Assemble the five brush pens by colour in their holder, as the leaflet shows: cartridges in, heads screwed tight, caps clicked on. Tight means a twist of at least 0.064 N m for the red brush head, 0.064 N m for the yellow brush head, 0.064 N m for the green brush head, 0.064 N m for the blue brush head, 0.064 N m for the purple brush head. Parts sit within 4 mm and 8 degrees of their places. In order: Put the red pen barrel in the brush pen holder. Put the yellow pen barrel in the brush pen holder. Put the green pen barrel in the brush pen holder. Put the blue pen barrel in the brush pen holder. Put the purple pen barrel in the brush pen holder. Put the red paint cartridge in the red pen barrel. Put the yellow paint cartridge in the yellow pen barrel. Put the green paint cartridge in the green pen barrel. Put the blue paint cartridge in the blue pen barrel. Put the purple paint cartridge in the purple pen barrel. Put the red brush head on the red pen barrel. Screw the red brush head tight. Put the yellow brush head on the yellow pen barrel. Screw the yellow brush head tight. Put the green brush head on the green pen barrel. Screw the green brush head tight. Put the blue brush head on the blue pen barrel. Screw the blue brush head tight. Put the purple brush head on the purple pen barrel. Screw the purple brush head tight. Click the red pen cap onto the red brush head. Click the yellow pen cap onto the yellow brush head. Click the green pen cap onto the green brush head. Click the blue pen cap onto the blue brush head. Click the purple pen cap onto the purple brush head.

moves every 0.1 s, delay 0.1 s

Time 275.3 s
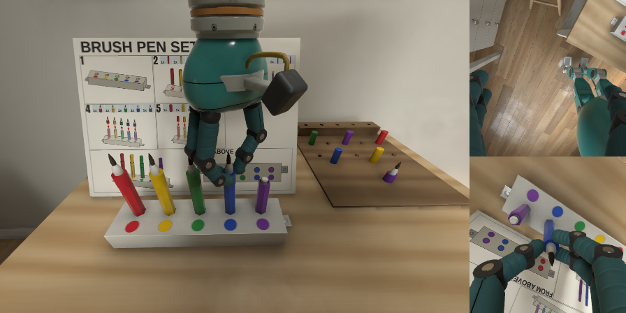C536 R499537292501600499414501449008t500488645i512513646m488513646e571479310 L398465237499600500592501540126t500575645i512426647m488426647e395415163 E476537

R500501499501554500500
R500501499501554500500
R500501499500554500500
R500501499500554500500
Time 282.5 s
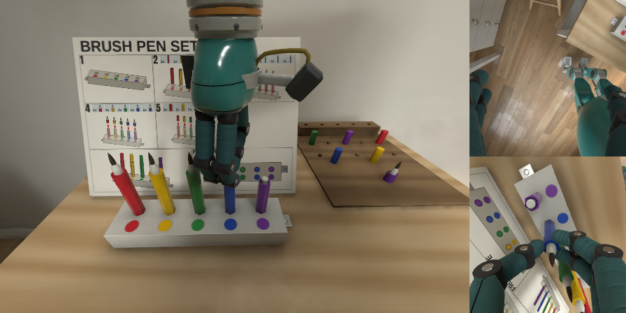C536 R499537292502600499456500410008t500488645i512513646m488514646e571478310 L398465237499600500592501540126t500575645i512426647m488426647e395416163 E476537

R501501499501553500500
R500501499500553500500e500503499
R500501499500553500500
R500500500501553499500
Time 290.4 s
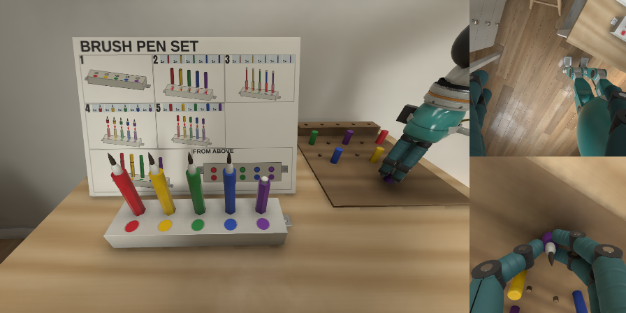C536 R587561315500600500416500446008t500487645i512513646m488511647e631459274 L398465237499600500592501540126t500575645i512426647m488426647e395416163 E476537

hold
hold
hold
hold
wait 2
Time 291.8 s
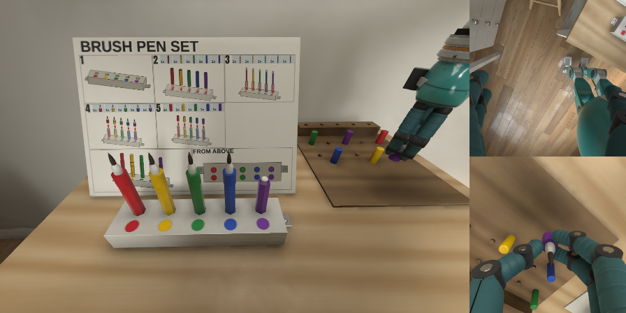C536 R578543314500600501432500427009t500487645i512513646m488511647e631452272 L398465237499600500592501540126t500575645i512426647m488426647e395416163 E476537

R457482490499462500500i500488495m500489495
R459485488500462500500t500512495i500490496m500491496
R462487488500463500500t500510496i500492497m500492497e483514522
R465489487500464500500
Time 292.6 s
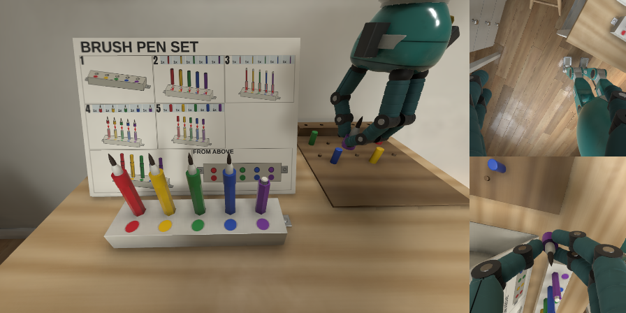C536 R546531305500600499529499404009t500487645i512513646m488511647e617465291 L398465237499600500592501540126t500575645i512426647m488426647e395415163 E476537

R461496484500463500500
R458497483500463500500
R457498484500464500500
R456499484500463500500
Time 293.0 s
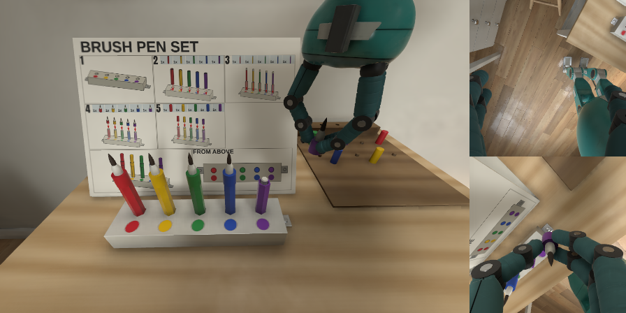C536 R527529297501600499580498440009t500487645i512513646m488511647e601472301 L398465237499600500592501540126t500575645i512426647m488426647e395415163 E476537

R464505486500469500500
R477514491500480500500
R489515496500491501500
R497508498500497501500
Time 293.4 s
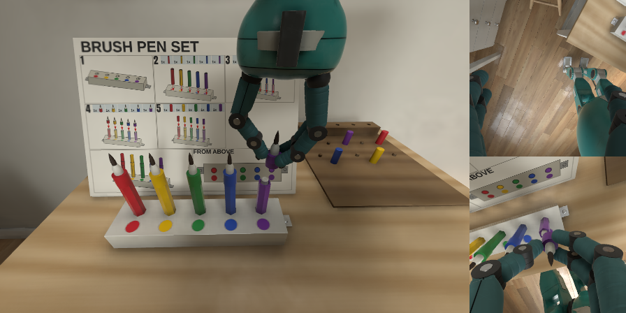C536 R512531292502600499598498480009t500487645i512513646m488511647e584478307 L397465237499600500592501540126t500575645i512426647m488426647e395415163 E476537

hold
R500500500
hold
R499502501499500500500
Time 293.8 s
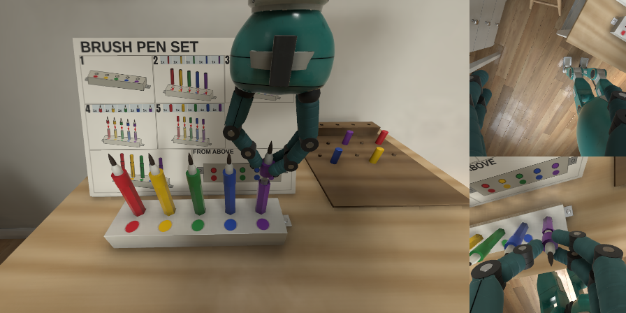C536 R511533291501600499598499483009t500487645i512513646m488511647e583479307 L398465237499600500592501540126t500575645i512426647m488426647e395415163 E476537

R499505501498500499500
R499508500498500499500
R499509500
R500507500500509500500
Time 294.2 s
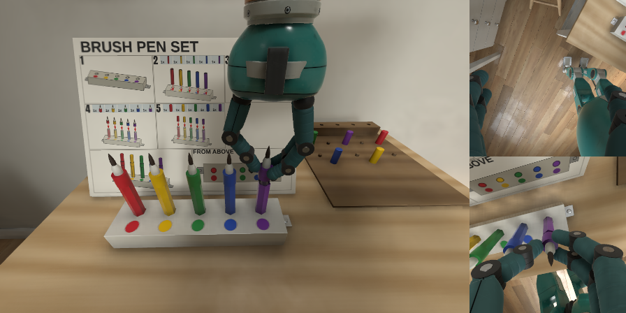C536 R510535292502600497598497483009t500487645i512513646m488511647e582480307 L398465237499600500592501540126t500575645i512426647m488426647e395416163 E476537

R500503501500525500500
R501501501500540500500t500511495i500491496
R501501501500550499500t500513494i500489495m500490496
R501501501501554499500t500515493i500488495
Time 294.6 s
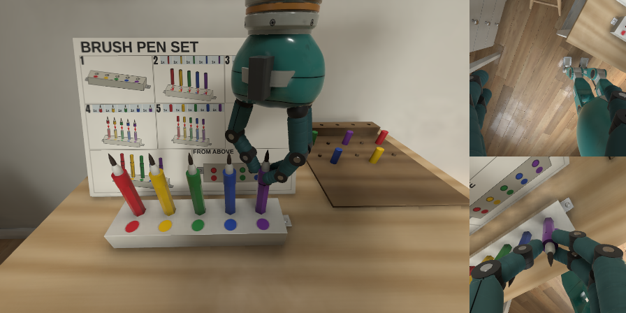C536 R510537292501600497583497444008t500487645i512513646m488511647e583482307 L398465237499600500592501540126t500575645i512426647m488426647e395416163 E476537

R501501501501555500500m500489495
R501501501500555500500
R501501501500556500500
R501501501501555499500
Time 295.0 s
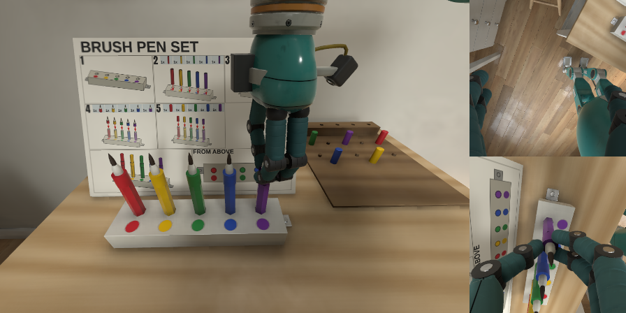C536 R511537292500600497516497401008t500487645i512512646m488511646e584485306 L398465237499600500592501540126t500575645i512426647m488426647e395415163 E476537

R501501500501554499500
R501501500500555500500
R501501500500555500500
R501501500501555500500
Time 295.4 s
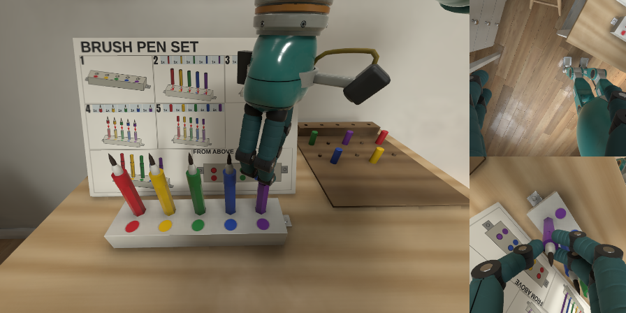C536 R511537292499600499439498421008t500487645i512512646m488511646e585488305 L398465237499600500592501540126t500575645i512426647m488426647e395415163 E476537

R501501499501554500500e499505499
R500501499500555500500e499495503
R500501499500555499500
R500501499500555499500e497501500
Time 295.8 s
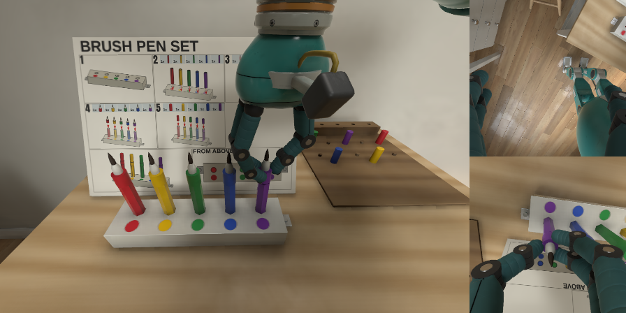C536 R511537292499600501401499490008t500487645i512512646m488511646e585489305 L398465237499600500592501540126t500575645i512426647m488426647e395416163 E476537

R500501499501555500500e498495501
R500501499501555500500
R500501499500555500500e497497502
R499501499500555500500e497494503
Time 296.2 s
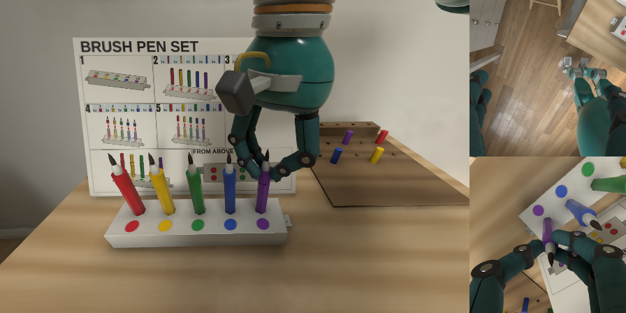C536 R512537292501600502418500557008t500487645i512512646m488511646e584488305 L398465237499600500592501540126t500575645i512426647m488426647e395416163 E476537

R499501500500554499500
R499501500500554499500
R499501500501555500500e498496501
R499501500501555500500
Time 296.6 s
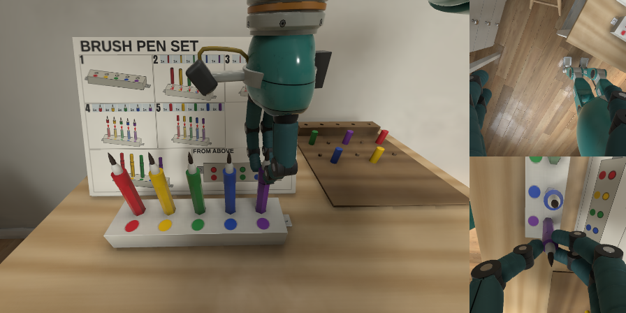C536 R511537291503600501494500600008t500487645i512512646m488511646e582488306 L398465237499600500592501540126t500575645i512426647m488426647e395416163 E476537

R499501500500555500500e499500500
R499501500500553500500
R499500501500547499500
R499501500500533500500
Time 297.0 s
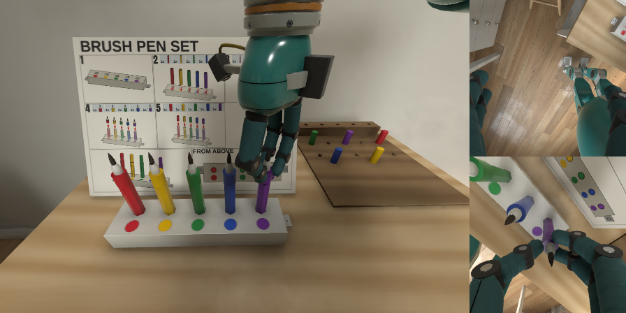C536 R511537291503600499567498574008t500487645i512512646m488511646e582487306 L397465237499600500592501540126t500575645i512426647m488426647e395416163 E476537

R500501500500515500500
Rt500513495m500490497
R500501500500500500500t500515493i500487495m500489496
hold
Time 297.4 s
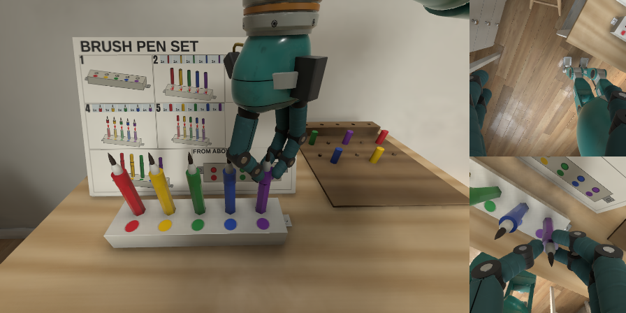C536 R511537291504600498581498558008t500487645i512512646m488511646e581489306 L398465237499600500592501540126t500575645i512426647m488426647e395416163 E476537

R500500500t500508497i500494498m500494498
Rt500499500i500499500m500500499
R500499500t500498500i500501500m500502500
Rt500498500i500503500m500503500
R500497500500491501500t500497500i500504500m500504500
R500495500500475502500
R500494500500460502500m500504500
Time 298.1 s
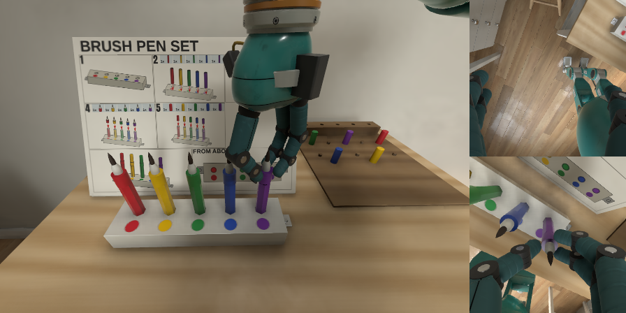C536 R511536291503600499578498562015t500484645i512516646m488515647e582488306 L398465237499600500592501540126t500575645i512426647m488426647e395416163 E476537

R501495500500450501500t500499500i500501500
R501496500499446501500t500499500i500501500
R501499500499445501500t500499500
R501500500500445500500t500499500i500501500
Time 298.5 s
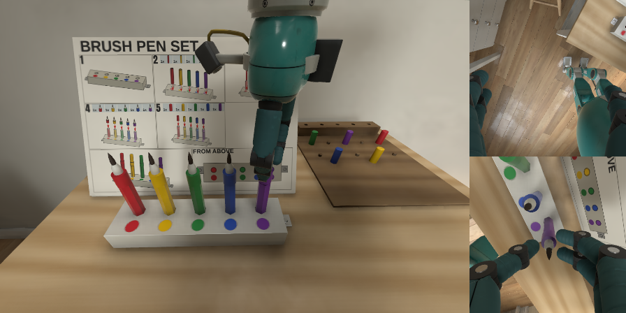C536 R511534291501600499521500598019t500482645i512517646m488518647e583485306 L398465237499600500592501540126t500575645i512426647m488426647e395416163 E476537

R501500500500445500500
R501500500499446500500
R501500501499446500500
R501500501499445500500
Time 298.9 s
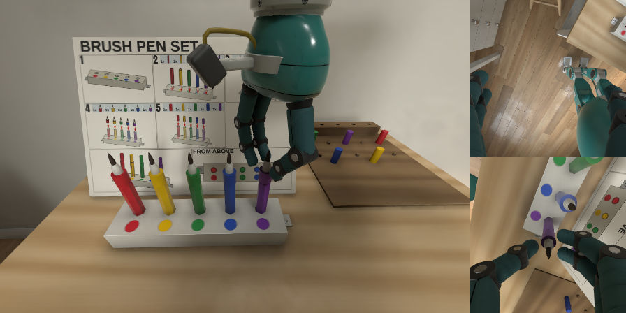C536 R511534291501600499444501583021t500481645i512518646m488518647e583482307 L398465237499600500592501540126t500575645i512426647m488426647e395416163 E476537

R500500501499445501500
R500500501500445501500
R500500501500446500500
R500500501500445500500e500491501
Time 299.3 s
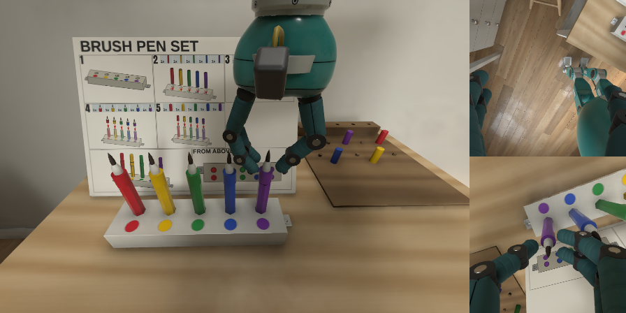C536 R511534292501600499401501516021t500481645i512518647m488518647e584480307 L398465237499600500592501540126t500575645i512426647m488426647e395416163 E476537

R500500501499445500500
R500500501499445500500
R499501501499446500500
R499500501500445501500
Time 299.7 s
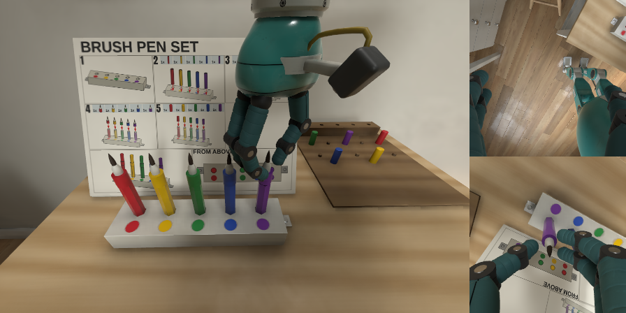C536 R512534292502600499421501439021t500481645i512518646m488518647e584477308 L398465237499600500592501540126t500575645i512426647m488426647e395415163 E476537

R499500501500445501500
R499500500500445500500
R499500500500445500500
R499500500499444500500
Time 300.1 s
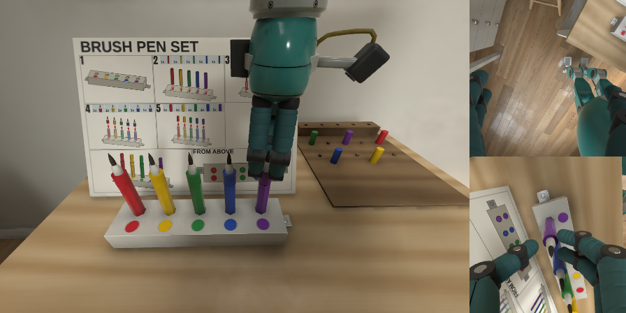C536 R511534292501600500489500401021t500481645i512518647m488518647e584475308 L398465237499600500592501540126t500575645i512426647m488426647e395415163 E476537

R499500500499445500500
R499500499500445500500
R499502499500445501500
R499505499499448501500
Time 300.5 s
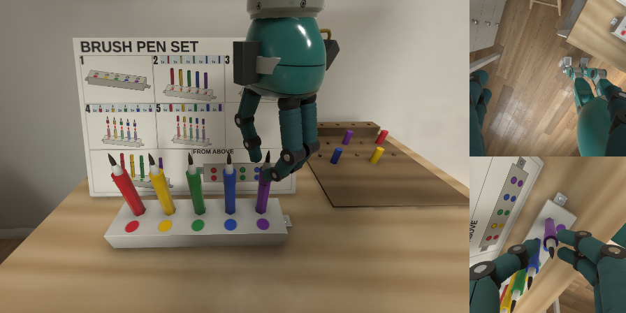C536 R511534292502600499565498424021t500481645i512518646m488518647e583474308 L398465237499600500592501540126t500575645i512426647m488426647e395416163 E476537

R500507499499454500500
R500506499500467500500
R499502500500484500500
hold
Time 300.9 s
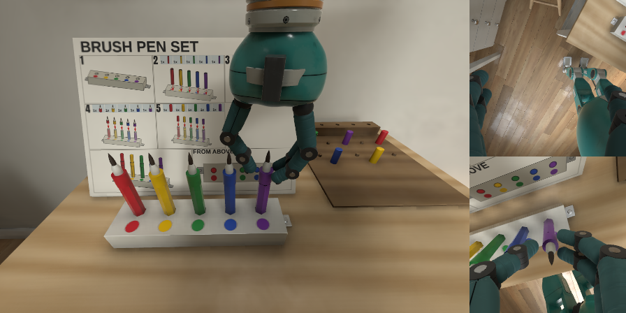C536 R510537292501600499598498480021t500481645i512518646m488518647e583474308 L398465237499600500592501540126t500575645i512426647m488426647e395416163 E476537

R500500500
hold
Rt500505500i500495500m500495500
hold
Rt500505500i500495500m500495500
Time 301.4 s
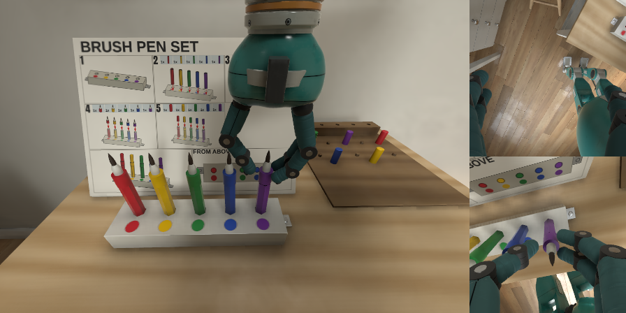C536 R510537292502600499599498484021t500481645i512518646m488518647e582474308 L398465237499600500592501540126t500575645i512426647m488426647e395416163 E476537

Rt500505500i500495500m500495500
Rt500500499i500495500m500499500
Rt500503499i500498499m500497499
Rt500510496i500494497m500492497
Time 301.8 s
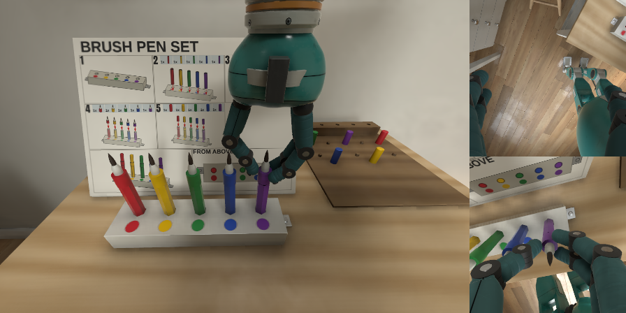C536 R510537292502600499599498484012t500485646i512512647m488514647e582474308 L398465237499600500592501540126t500575645i512426647m488426647e395416163 E476537

Rt500516493i500491495m500489495
R500500500500509500500t500516492i500489495m500487494
R500501500501525500500t500516493m500487495
R500501501501540500500i500489496e501501500
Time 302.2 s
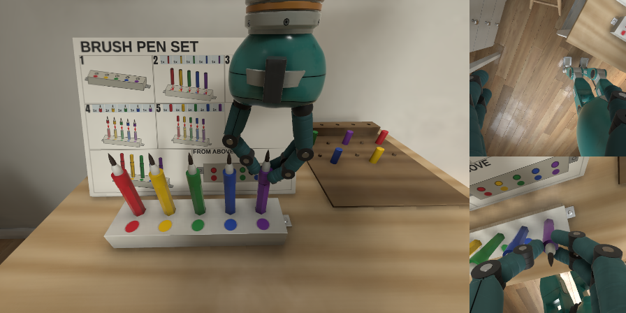C536 R510537292502600499597498474008t500487645i512512646m488513646e582474308 L398465237499600500592501540126t500575645i512426647m488426647e395416163 E476537

R500501501500549500500
R501501501500553500500
R501501501501555500500
R501501501501555499500
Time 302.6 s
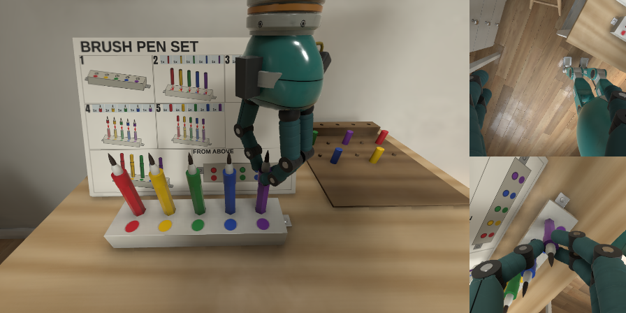C536 R511537292501600499563498423008t500488645i512512646m488513646e583475308 L398465237499600500592501540126t500575645i512426647m488426647e395416163 E476537

R501501500500555499500
R501501500500556500500
R501501500501555500500
R501501500501554500500
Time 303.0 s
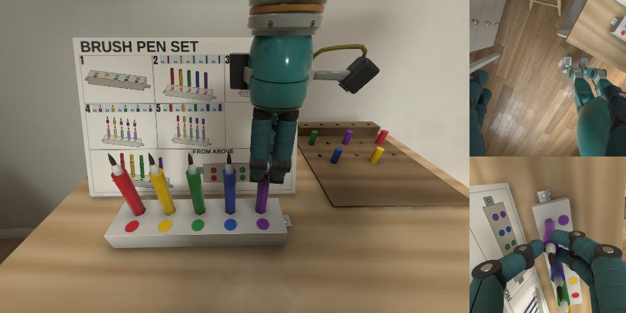C536 R511537292501600499477499403008t500488645i512512646m488513646e584478308 L398465237499600500592501540126t500575645i512426647m488426647e395416163 E476537

R501501500500555500500
R501501500500556500500
R501501499500555499500e499504500
R500501499501555499500
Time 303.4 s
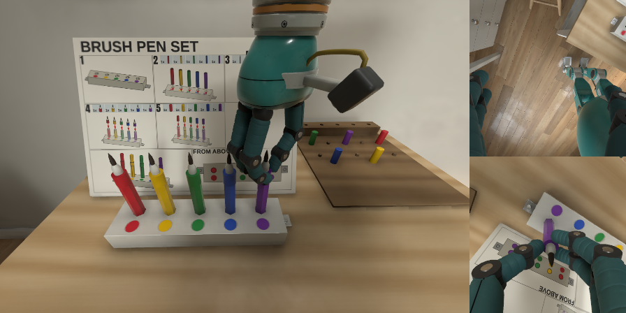C536 R512537292501600499413500450008t500488645i512512646m488513646e584481307 L398465237499600500592501540126t500575645i512426647m488426647e395416163 E476537

R500501499501555499500
R500501499500554500500
R500501499500554500500
R500501499500555499500
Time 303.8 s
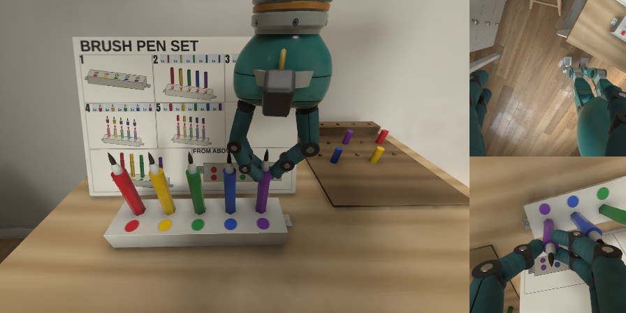C536 R512537291501600499404501529008t500487645i512512646m488513646e584483307 L398465237499600500592501540126t500575645i512426647m488426647e395416163 E476537

R499501500501555499500
R499501500501556500500
R499501500501556500500
R499501500500555500500
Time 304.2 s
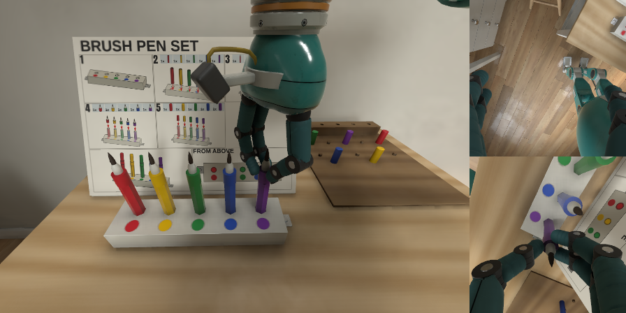C536 R511537291501600500456501590008t500487645i512512646m488513646e583486306 L398465237499600500592501540126t500575645i512426647m488426647e395416163 E476537

R499501500500555500500
R499501500500555499500e499497501
R499501500500554499500e499492502
R499501501501552500500
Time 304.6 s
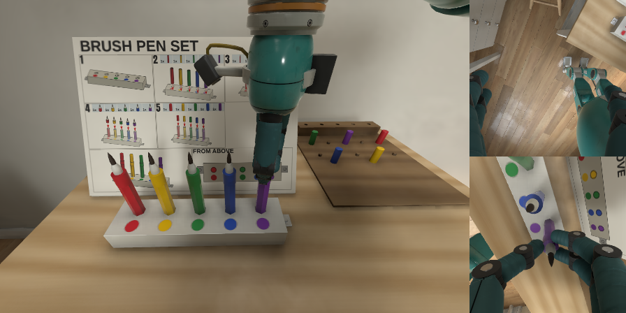C536 R511537291502600499535500594008t500487645i512512646m488513647e583488305 L398465237499600500592501540126t500575645i512426647m488426647e395416163 E476537

R500501501501546500500
R500501500500534500500
R500501500500516500500
R500501500500504500500
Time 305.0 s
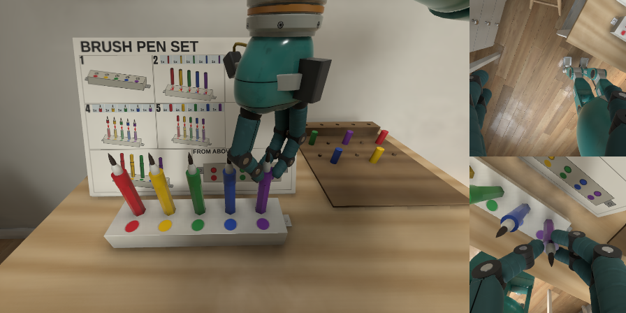C536 R510537291501600499581499559008t500487645i512512646m488513646e582489305 L398465237499600500592501540126t500575645i512426647m488426647e395416163 E476537

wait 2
R500500500t500507497i500494498m500493497
Rt500501500i500499500m500499500
R500499500t500499500i500501500m500501500
R500498500500497500500t500498500i500503500m500503500
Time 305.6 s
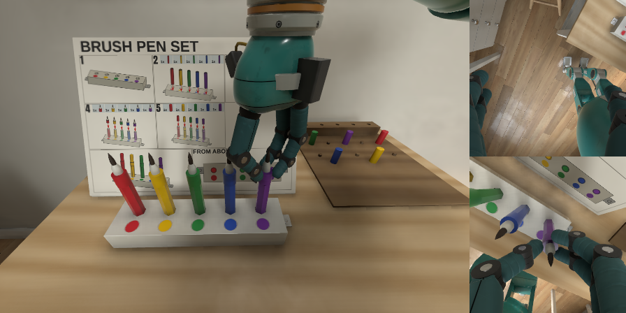C536 R510537291501600499581499558010t500486645i512512646m488514647e582490305 L398465237499600500592501540126t500575645i512426647m488426647e395416163 E476537

R500496500500483500500t500497500i500504500m500504500
R500494500500467500500t500497500
R501495499499454500500i500503500
R501496499499448500500t500498500
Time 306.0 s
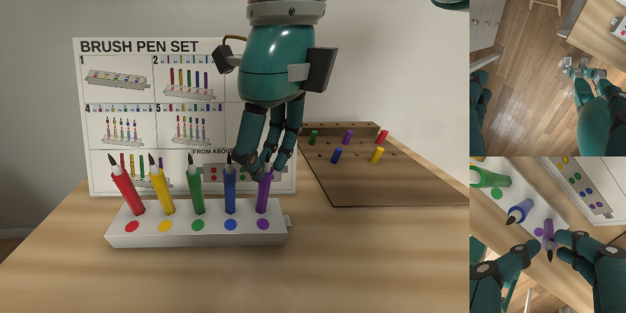C536 R511535291501600500557500582017t500483646i512516647m488518647e582488306 L398465237499600500592501540126t500575645i512426647m488426647e395416163 E476537

R501498500500446501500i500502500
R501499500500445501500
R501500500499445500500t500499500
R501500500499445500500
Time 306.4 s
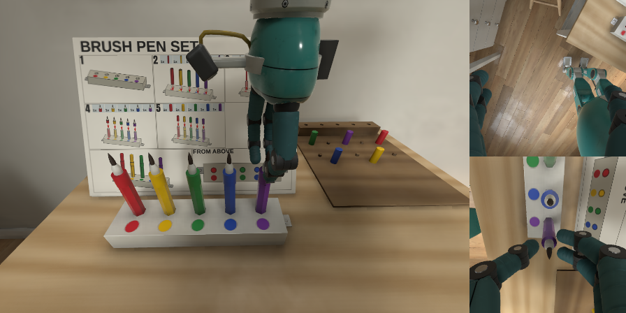C536 R511534291501600500481501598020t500481646i512518647m488518647e583484306 L398465237499600500592501540126t500575645i512426647m488426647e395416163 E476537

R501500501500445500500
R501500501500445500500
R501500501499445500500e502490502
R500500501499445500500
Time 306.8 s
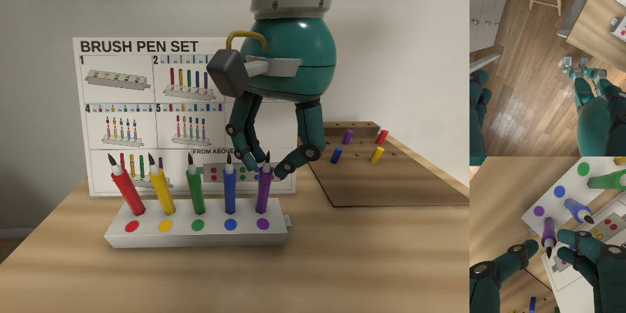C536 R511534291501600500422501562021t500481646i512518647m488518647e583482307 L398465237499600500592501540126t500575645i512426647m488426647e395416163 E476537

R500500501499445501500
R500500501499445501500
R500500502500445500500
R500500502500445500500
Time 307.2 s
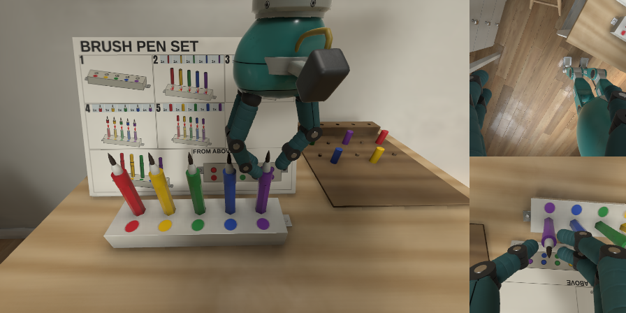C536 R512534292501600499403501476021t500481646i512518647m488518647e584478307 L398465237499600500592501540126t500575645i512426647m488426647e395416163 E476537

R499500501500445500500
R499500500500445500500
R499500500499445500500
R499500501499445500500
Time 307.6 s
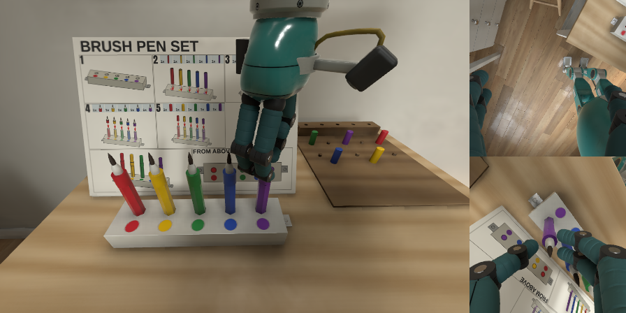C536 R511534292502600500452500413021t500481646i512518647m488518647e584477308 L398465237499600500592501540126t500575645i512426647m488426647e395416163 E476537

R499500501499445501500
R499500500499445501500
R499500499500445500500
R499500499500445500500
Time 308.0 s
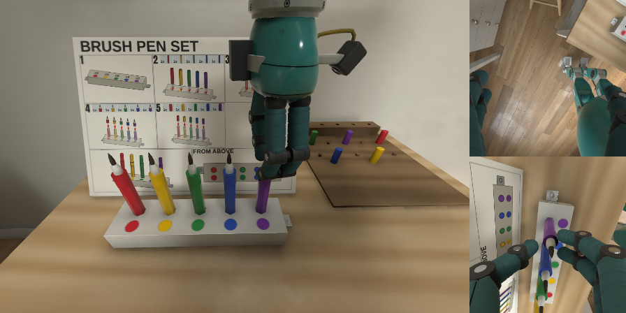C536 R511534292501600499530499405021t500481646i512518647m488518647e583475308 L398465237499600500592501540126t500575645i512426647m488426647e395416163 E476537

R499501499500445501500
R499503499499447501500e499495501
R499506499500450500500
R500507500500459500500
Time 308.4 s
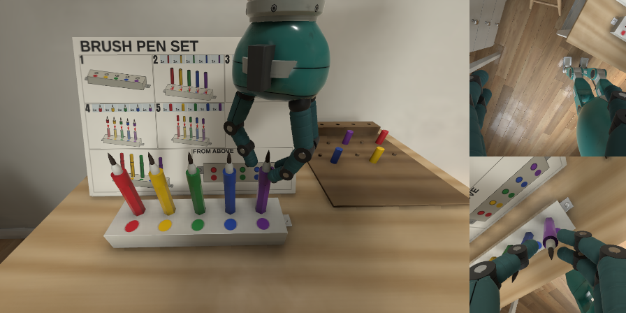C536 R510535292501600499589498455021t500481646i512518647m488518647e583473308 L398465237499600500592501540126t500575645i512426647m488426647e395416163 E476537

R500504500500475500500
hold
hold
hold
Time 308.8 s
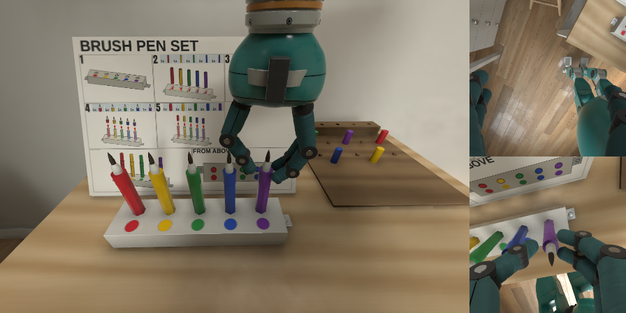C536 R510537292501600500599498484021t500481646i512518647m488518647e582473309 L398465237499600500592501540126t500575645i512426647m488426647e395416163 E476537

Rt500505500i500495500m500494500
hold
Rt500505500i500495500m500494500
Ri500495500
Rt500500499i500495500m500499499
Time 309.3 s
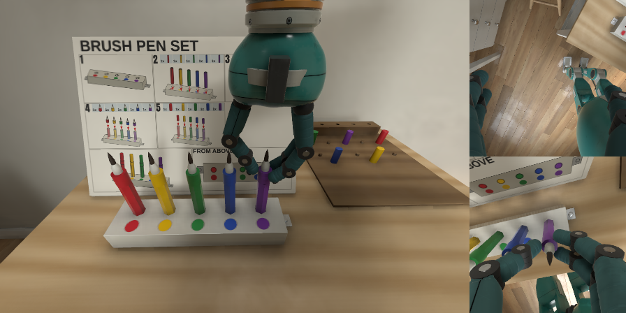C536 R510537292501600500599498484012t500485646i512514647m488514647e582473309 L398465237499600500592501540126t500575645i512426647m488426647e395416163 E476537

Rt500502499i500499500m500497499
Rt500508497i500496498m500493497
Rt500514495i500493497m500490497
R500501500500509500500i500492496m500490496
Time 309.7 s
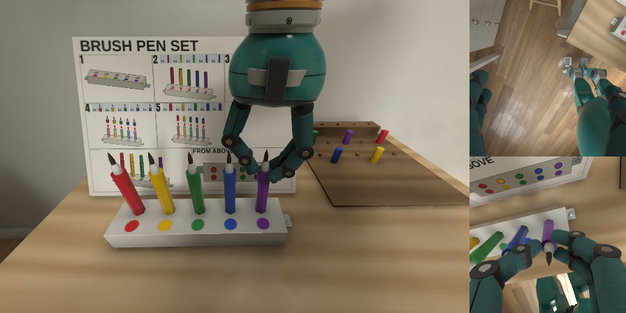C536 R510537292501600500599498484010t500485645i512512647m488513647e582473309 L398465237499600500592501540126t500575645i512426647m488426647e395416163 E476537

R500501500500525500500
R500501500500540500500
R500501501500549500500i500493497m500490496
R501501501500553500500t500512495i500492497m500489496
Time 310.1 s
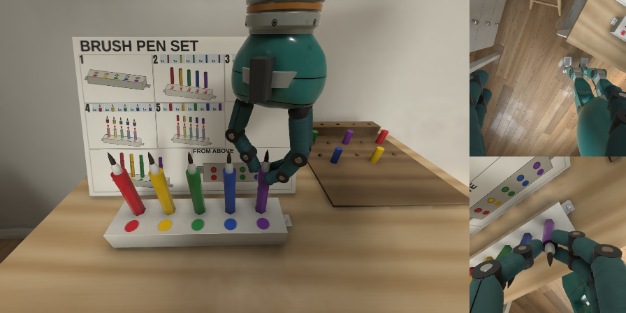C536 R511537292501600499583498444009t500486645i512512646m488513647e583474308 L398465237499600500592501540126t500575645i512426647m488426647e395416163 E476537

R501501501501554500500t500513494i500491496m500488495
R501501501501555499500t500515493i500490496m500487495
R501501500500555499500i500489496m500486495
R501501500500555500500t500515493
